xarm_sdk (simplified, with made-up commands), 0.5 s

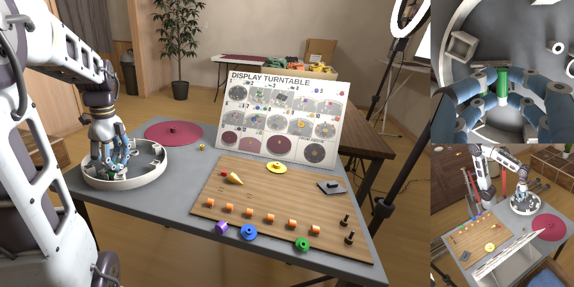R 535 223 801, 1 -1 -100, 97 24 0, 10, tips 18 -12 146, 18 13 146, -18 12 147, -18 -13 147. Base. Camera 246 -306 1168, 75 47 -48, 55 -83 5
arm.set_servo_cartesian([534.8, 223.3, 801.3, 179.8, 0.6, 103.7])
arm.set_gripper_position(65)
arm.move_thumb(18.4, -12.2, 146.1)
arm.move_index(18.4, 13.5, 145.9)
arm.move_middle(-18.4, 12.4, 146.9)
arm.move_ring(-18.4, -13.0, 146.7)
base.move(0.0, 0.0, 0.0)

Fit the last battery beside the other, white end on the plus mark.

arm.set_servo_cartesian([535.8, 223.9, 793.0, 179.9, 1.7, 105.8])
arm.set_gripper_position(0)
arm.move_thumb(18.4, -7.3, 144.1)
arm.move_index(18.4, 5.8, 142.9)
arm.move_middle(-18.4, 2.1, 143.2)
arm.move_ring(-18.4, -3.7, 143.2)
base.move(0.0, -0.2, 0.0)
